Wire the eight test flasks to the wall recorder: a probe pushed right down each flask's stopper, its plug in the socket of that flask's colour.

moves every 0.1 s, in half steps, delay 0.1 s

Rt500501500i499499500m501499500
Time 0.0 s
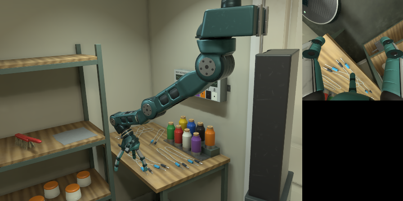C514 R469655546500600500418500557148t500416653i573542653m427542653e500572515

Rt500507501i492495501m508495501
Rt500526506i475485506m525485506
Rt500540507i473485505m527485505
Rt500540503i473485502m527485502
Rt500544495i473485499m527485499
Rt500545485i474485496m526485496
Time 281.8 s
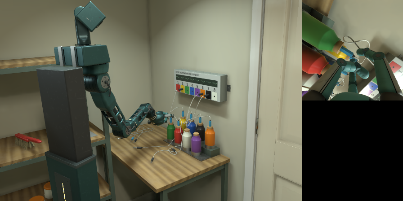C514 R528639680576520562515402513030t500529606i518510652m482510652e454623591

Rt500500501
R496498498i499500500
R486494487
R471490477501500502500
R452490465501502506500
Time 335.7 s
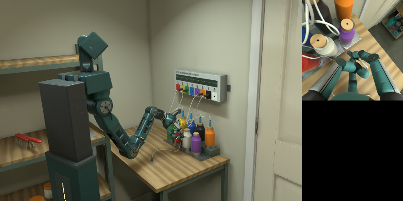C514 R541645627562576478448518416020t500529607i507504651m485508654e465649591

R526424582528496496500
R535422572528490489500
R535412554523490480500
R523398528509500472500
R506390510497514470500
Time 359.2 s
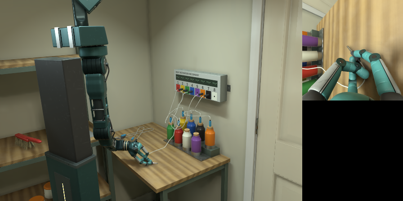C514 R491680601574566487435575511019t500529606i510506652m490506652e433614560

R503480498500500500500
hold
hold
hold
R501496502
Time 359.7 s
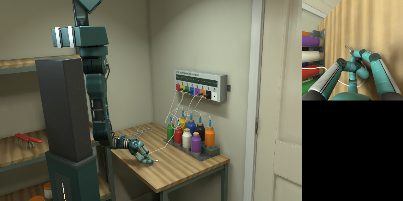C514 R491678601574566487435575511018t500529606i510506652m490506652e433614558

R501480502
R502464503
R512448521503496505500
R527436542506490510500
R532426564508486514500
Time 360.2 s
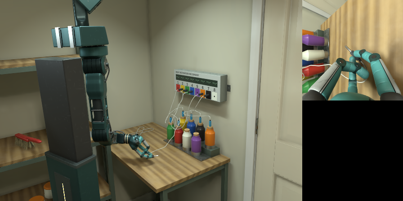C514 R494667606572569491432572511018t500529606i510506652m490506652e433614553

R530420577508482514500
R525418585507480512500
R518418589508480509500
R513418592507480508500
R510418591506480506500
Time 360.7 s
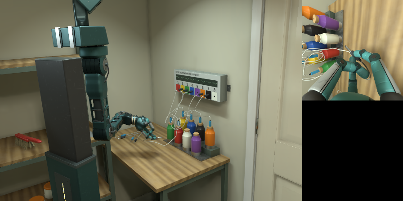C514 R500646629564577507423564503018t500529606i510506652m490506652e434613561

R509418589506480506500
R508416590506478506500
R508416590507478505500
R507416588507478505500
R508412587505478504500
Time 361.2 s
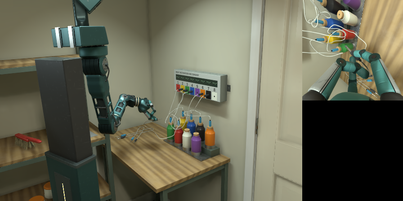C514 R502623654556579523420560491018t500529606i510506652m490506652e439610579

R512412585504478502500
R517412582505476501500
R524410578505476501500
R536410571503476501500
R549410566500476500500
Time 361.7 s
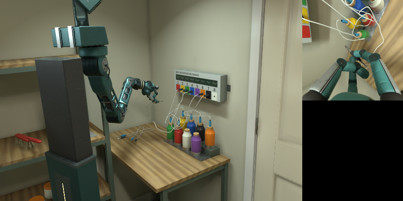C514 R508599676548579537423559475018t500529606i510506652m490506652e448601598

R570418550497478499500
R587430535496482498500
R588456525496490498500
R578484520497496499500
R551506521
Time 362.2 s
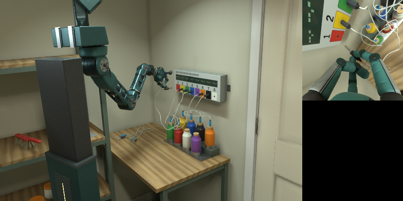C514 R529584686544580540427558463018t500529606i510506652m490506652e464587610

R527516524
R509514516
hold
hold
hold
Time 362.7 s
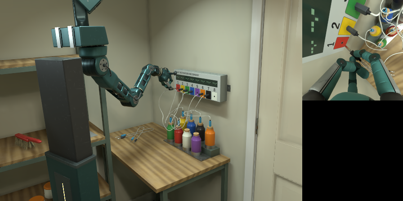C514 R533587689544580540427558463018t500529606i510506652m490506652e466585611

R500500500501500502500
hold
hold
hold
hold
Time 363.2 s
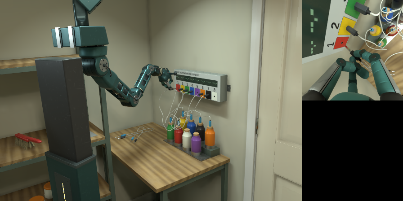C514 R533587689543580540427558464018t500529606i510506652m490506652e466585611

hold
R513494502
R522492506500498500500
R519498510
R510508513
R507508512
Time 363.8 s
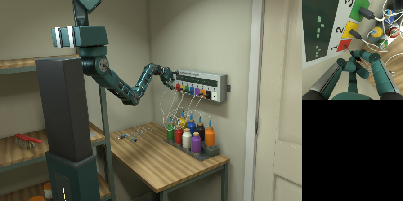C514 R536586690543581541427558463018t500529606i510506652m490506652e468582612

R508502509
R510498506
R512498505
R513498506500500500500
R514500508
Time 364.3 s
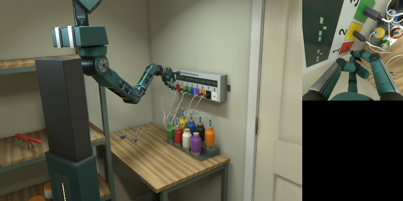C514 R538587692543581541427558463018t500529606i510506652m490506652e469580613

R513500506
hold
hold
hold
hold
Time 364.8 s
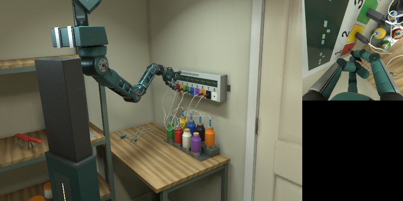C514 R540587693543581540427557463018t500529606i510506652m490506652e470579613

hold
Ri500500498m501500498
Ri511506499m489506499
hold
Ri512507499m488507499
Ri503502501m497502501
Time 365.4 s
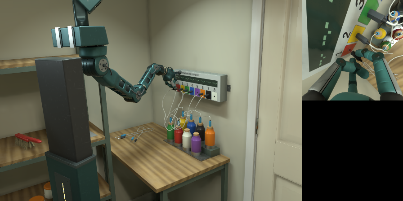C514 R540587693543581541427558463031t500529606i519511651m482510651e470579613

Ri498499502m501499502
Ri496497502m504498502
hold
hold
hold
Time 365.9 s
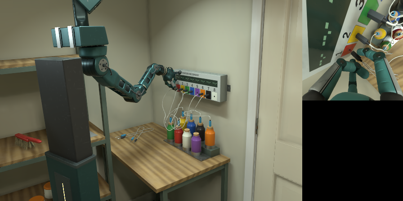C514 R540587693543581541427558463030t500529606i518510653m482510653e470579613

R483502491
R469504483
R472510484
R481510490
hold
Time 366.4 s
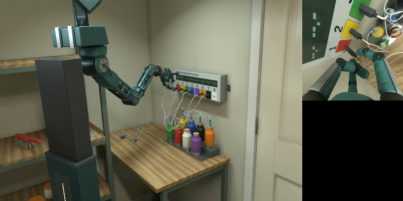C514 R535588690543580541427558463030t500529606i518510653m483510653e467584611

hold
hold
hold
Ri491495500m508495500
Ri482490493m518490493
